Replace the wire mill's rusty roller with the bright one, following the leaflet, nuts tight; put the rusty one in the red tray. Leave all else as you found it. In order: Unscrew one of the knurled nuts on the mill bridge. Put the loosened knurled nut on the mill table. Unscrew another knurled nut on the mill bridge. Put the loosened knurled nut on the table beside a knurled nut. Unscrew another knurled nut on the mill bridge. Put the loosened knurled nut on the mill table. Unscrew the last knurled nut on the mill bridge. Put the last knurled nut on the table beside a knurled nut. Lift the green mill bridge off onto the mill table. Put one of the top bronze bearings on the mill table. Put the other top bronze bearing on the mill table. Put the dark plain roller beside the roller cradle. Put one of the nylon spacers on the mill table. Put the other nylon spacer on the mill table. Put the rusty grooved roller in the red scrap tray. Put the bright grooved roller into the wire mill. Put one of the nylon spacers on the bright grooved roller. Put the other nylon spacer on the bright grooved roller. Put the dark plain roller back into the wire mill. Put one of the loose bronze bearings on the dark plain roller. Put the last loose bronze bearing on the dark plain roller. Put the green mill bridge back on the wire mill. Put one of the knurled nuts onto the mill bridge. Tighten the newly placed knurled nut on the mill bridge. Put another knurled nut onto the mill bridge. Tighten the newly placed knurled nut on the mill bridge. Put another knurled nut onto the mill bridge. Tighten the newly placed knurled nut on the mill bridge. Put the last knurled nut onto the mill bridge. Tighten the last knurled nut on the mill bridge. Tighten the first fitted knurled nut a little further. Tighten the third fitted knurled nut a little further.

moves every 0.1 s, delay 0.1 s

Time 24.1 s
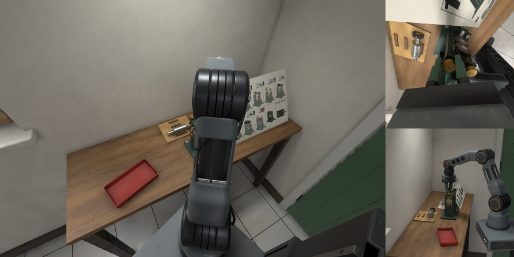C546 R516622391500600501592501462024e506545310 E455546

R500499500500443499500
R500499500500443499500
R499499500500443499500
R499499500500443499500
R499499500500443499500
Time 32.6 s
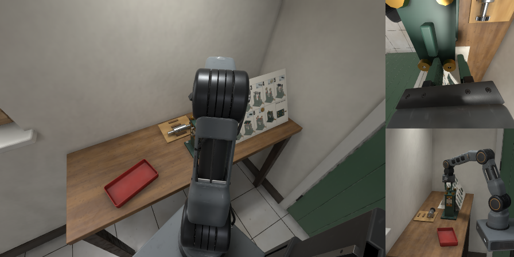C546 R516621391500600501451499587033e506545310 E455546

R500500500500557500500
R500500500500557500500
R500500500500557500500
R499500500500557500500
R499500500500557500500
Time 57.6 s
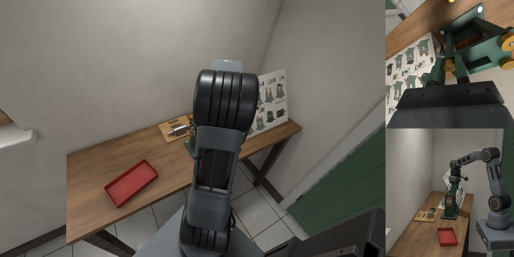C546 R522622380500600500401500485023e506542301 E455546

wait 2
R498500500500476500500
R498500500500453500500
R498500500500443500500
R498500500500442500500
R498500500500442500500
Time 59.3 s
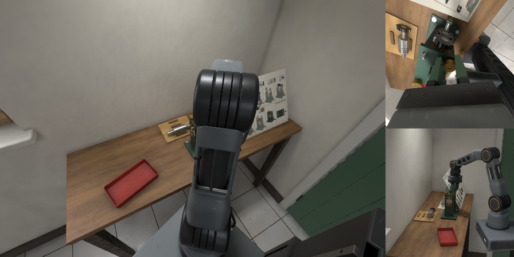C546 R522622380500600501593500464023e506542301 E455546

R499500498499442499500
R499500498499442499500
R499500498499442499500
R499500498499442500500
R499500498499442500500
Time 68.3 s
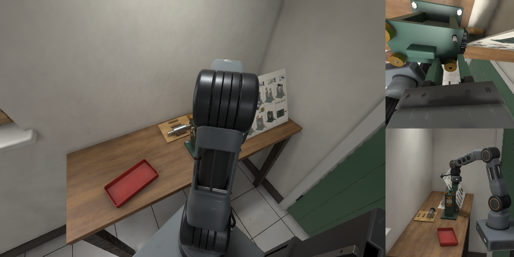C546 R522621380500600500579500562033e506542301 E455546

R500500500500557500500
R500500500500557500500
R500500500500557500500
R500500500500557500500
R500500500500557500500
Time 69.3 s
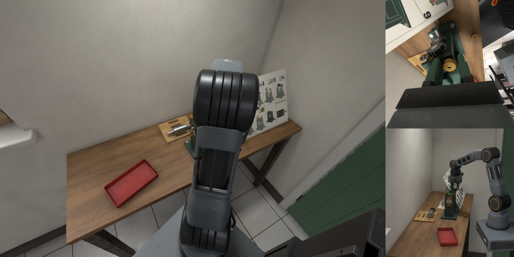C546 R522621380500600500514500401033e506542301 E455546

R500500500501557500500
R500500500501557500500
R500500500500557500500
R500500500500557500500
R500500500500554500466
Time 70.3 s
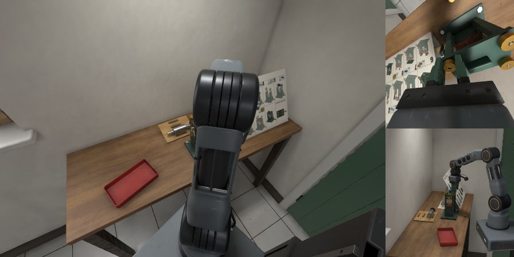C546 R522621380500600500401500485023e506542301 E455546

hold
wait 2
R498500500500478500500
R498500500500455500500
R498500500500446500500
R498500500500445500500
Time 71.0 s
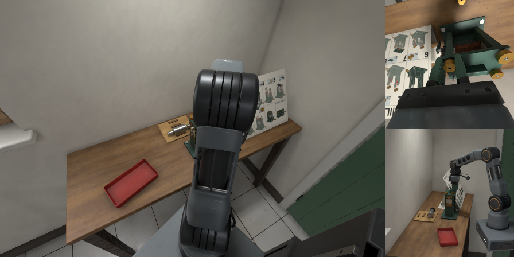C546 R522621380500600500415500447023e506542301 E455546

R498500500500445500500
R498500500500445500500
R498500499500445500500
R498500499500445500500
R498500499500445500500
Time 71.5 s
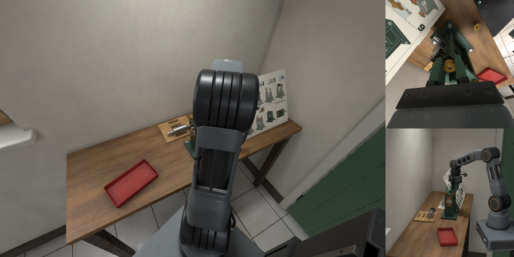C546 R522621380500600501497501400023e506542301 E455546

R498500499499445500500
R498500499499445500500
R498500499499445500500
R498500499499445500500
R498500499499445500500
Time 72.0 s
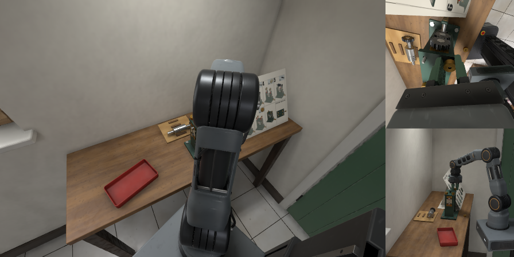C546 R522621380500600501582500443023e506542301 E455546

R498500499499445500500
R499500498499445500500
R499500498499445500500
R499500498499445499500
R499500499499445499500
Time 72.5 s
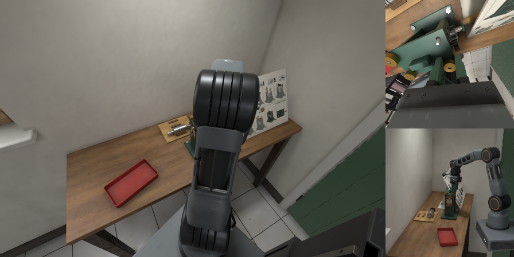C546 R522621380500600501593500537023e506542301 E455546

R499500499499445500500
R499500499500445500500
R499500499500445500500
R499500499499445500500
R499500499500445500500
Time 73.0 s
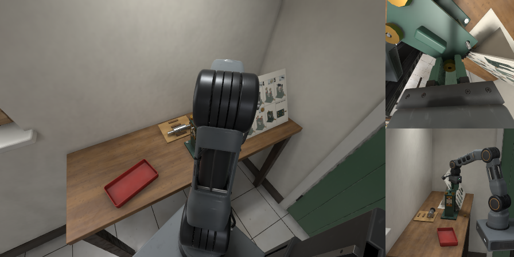C546 R522621380500600501519499598023e506542301 E455546

R499500499500446500500
R499500499499446500500
R499500499500445500500
R500499500500449500500
R500498500500468500500
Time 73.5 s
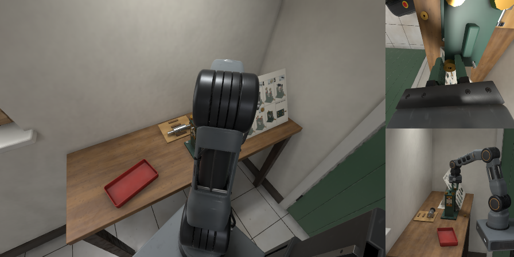C546 R522621380500600501428500570023e506542301 E455546

R499497500500488500500
hold
R500498500
R500499500
hold
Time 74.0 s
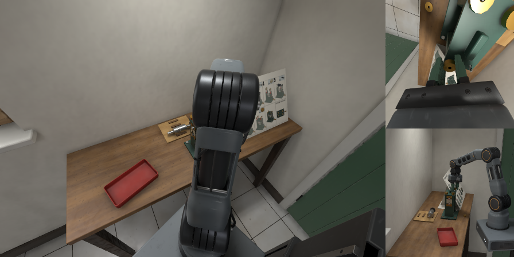C546 R522620380500600501416500555023e506541301 E455546

R500498500
R500489500
R501479498500502500500
R505475489500514500500
R510478478500528500500
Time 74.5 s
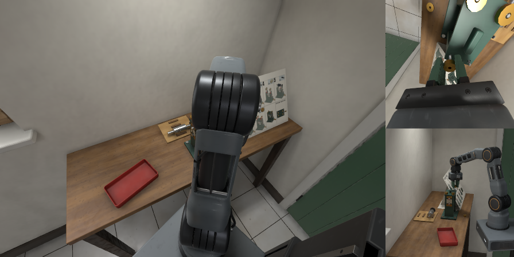C546 R522614379500600501418500558023e506541299 E455546

R514495469500538500500
R516515466499542500500
R514532472499543500500
R510541479500543500500
R507546485500543500500
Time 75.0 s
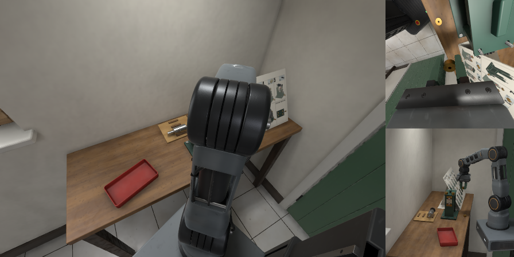C546 R529620364500600501477499597023e505538289 E455546

R505548489500543500500
R503549493500543500500
R502549495500543500500
R502548496500543500500
R502548497500542499500
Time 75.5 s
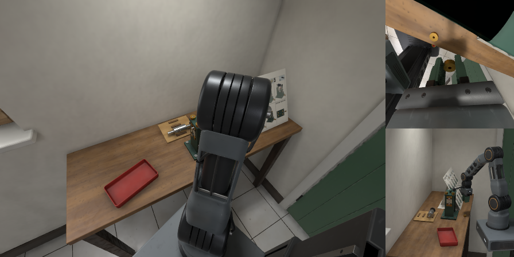C546 R531646359500600500553500585023e509540297 E455546

R501544498500539499500
R500538499500533500500
R500527500501520500500
R500518500
R499512500500501500500
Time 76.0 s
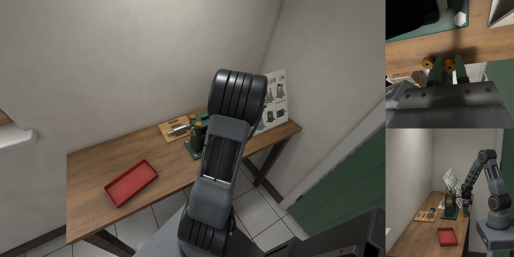C546 R532666359500600501590500544023e514547311 E455546

R499511500
R500507500
hold
hold
R500500500500500500511
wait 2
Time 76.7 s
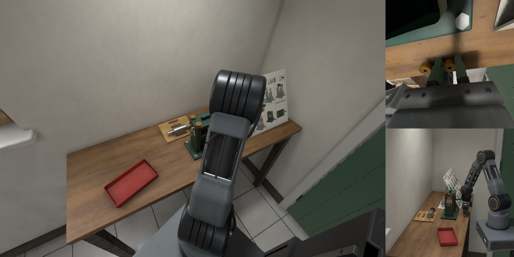C546 R532670358500600500590500544023e516549314 E455546

hold
hold
hold
R500495500
R500486500
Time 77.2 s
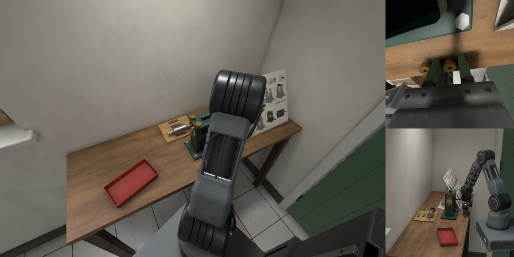C546 R532669358500600500590500544034e516549314 E455546

R500474500500510500500
R499463500500529500500
R498455501500543500500
R497452501500549500500
R496452501500550500500
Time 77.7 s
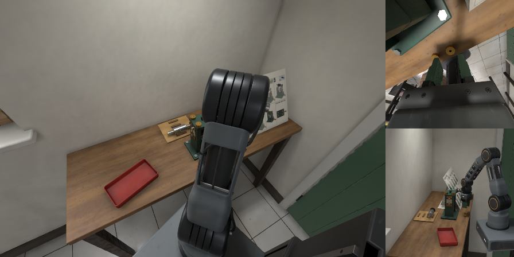C546 R531652359500600501600500500034e511543303 E455546

R495452502500550500500
R493452502500549500500
R491453503500549500500
R488453504500549501500
R485454505500550501500
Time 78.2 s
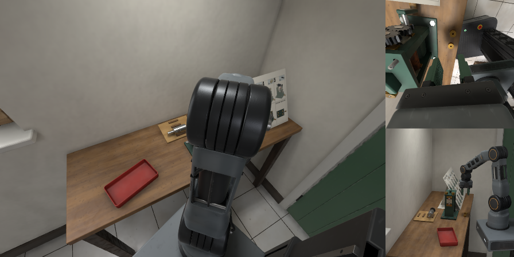C546 R527626360501600501561500421034e505538288 E455546

R481456506500550500500
R477459507500549500500
R471465509500549500500
R465473511500550501500
R462489512500550501500
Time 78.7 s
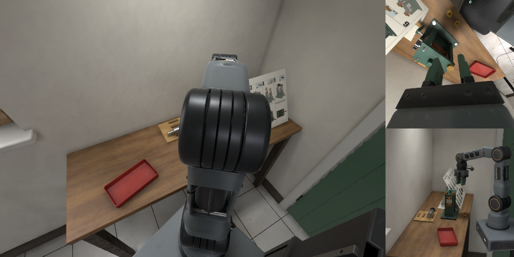C546 R515604364501600501475501403034e502537281 E455546

R462510512500549500500
R470527510500548500500
R481538506500546501500
R492539503501535501500
R497534501501517500500
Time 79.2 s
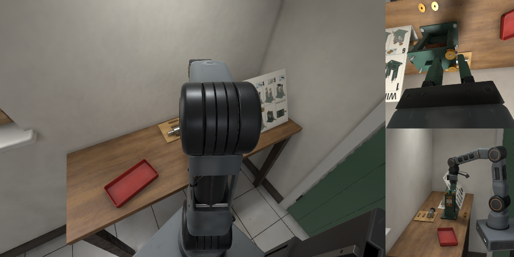C546 R500614368500600500410500456034e501538287 E455546

R499523500500505500466
R500511499
hold
hold
hold
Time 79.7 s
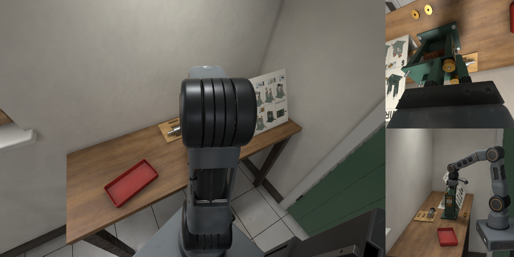C546 R500622368500600500407500464025e501538290 E455546

hold
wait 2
R499500500500476500500
R499500500500453500500
R499500500500443500500
R499500500500443500500
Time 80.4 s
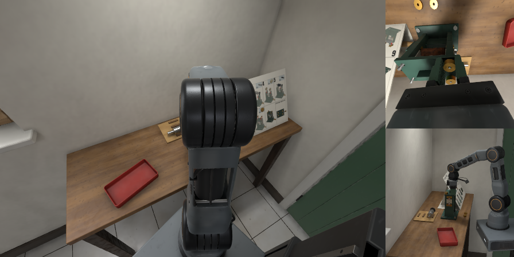C546 R500622369500600500423500436023e501538290 E455546

R499500500500442500500
R499500500500442500500
R499500500499442500500
R499500500499442500500
R499500501500442500500
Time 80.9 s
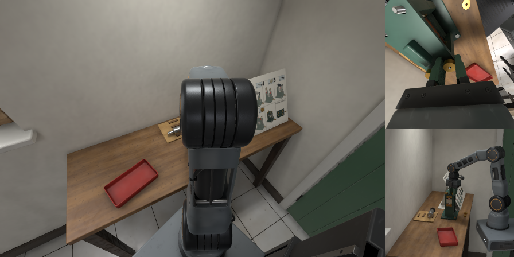C546 R500622368500600501517501401023e501538290 E455546

R499500501500442500500
R499500501499443500500
R499500501499443500500
R499500501500442500500
R499500501500442500500
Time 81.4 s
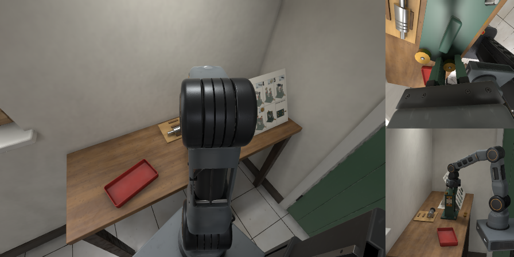C546 R500622368500600500594500465023e501538290 E455546

R499500501500442500500
R499500501500442500500
R499500501500442500500
R499500501500442500500
R498500501500443500500
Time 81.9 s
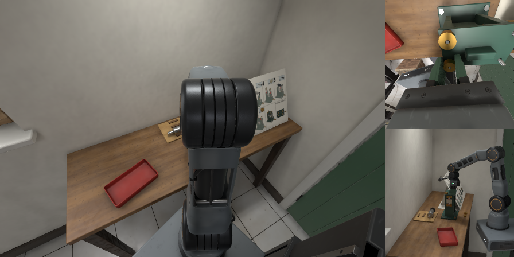C546 R500622368500600500577500564023e501538290 E455546

R498500501500443500500
R498500501500442500500
R498500501500442500500
R498500500500442500500
R498500500500445500510
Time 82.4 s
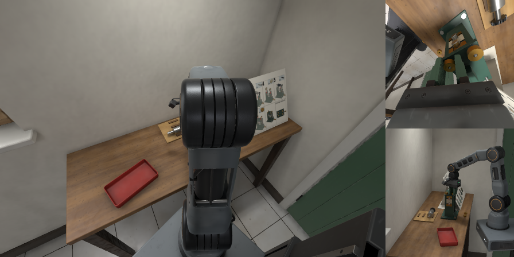C546 R500622368500600500484500599023e501538290 E455546

R498500500500460500500
R498500500500476500500
R498500500500489500500
hold
R501500500
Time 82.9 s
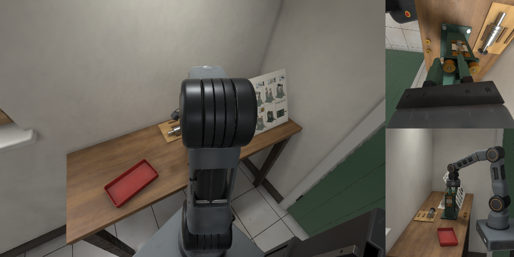C546 R499622368500600501429500571033e501538290 E455546

hold
hold
hold
R500500500500523500500
R500500500500546500500
R500500500500556500500
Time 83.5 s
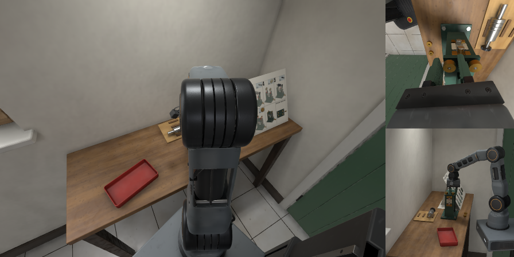C546 R499622368500600501447500585033e501538290 E455546

R500500500500557500500
R500500500500557500500
R500500501500557500500
R500499501500557500500
R500500500500557500500
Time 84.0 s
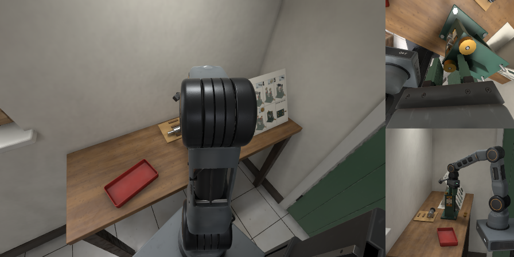C546 R500622369500600500546500589033e501538290 E455546

R500500500500557500500
R500500500500557500500
R500500500500557500500
R500500500500557500500
R500500500501557500500
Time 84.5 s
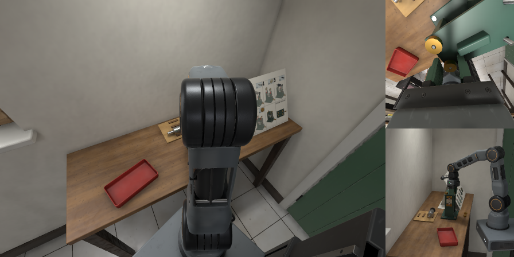C546 R500622369500600500600500504033e501538290 E455546

R500500500501556500500
R500500500500556500500
R500500500500557500500
R500500500500557500500
R500499500500557500500
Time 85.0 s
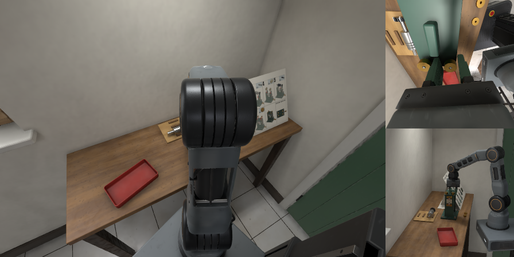C546 R500622369500600500553500415033e501538290 E455546

R500500500500557500500
R500500500501557500500
R500500500501557500500
R500500500500556500500
R500500500500556500500
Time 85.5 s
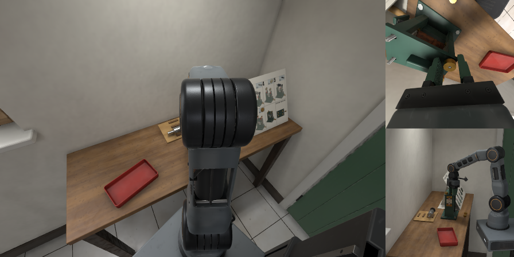C546 R500622369500600501454501411033e501538290 E455546

R500500500500554500467
R500500500500540500500
R500500500500523500500
R500500500500510500500
hold
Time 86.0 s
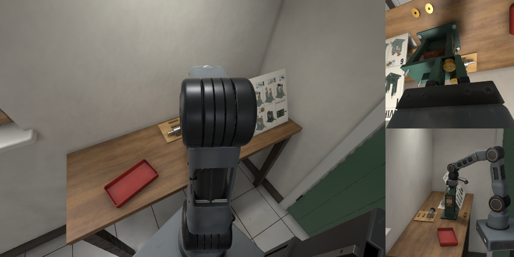C546 R500622369500600500407500463024e501538290 E455546

hold
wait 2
R499499500500477500500
R499499500500453500500
R499499500500443500500
R500499500500443500500
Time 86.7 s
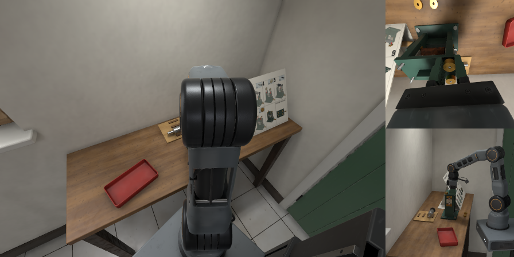C546 R499622369500600500423500436023e501538290 E455546

R500499500500443500500
R500499500500443500500
R500499500500444500500
R500499501500444500500
R500499501499443500500
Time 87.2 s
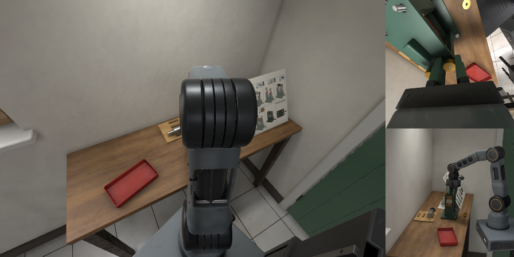C546 R499622368500600501517501401023e501538290 E455546

R500499501499443500500
R500499501500443500500
R500499502500443500500
R500499502500443500500
R499499502500443500500
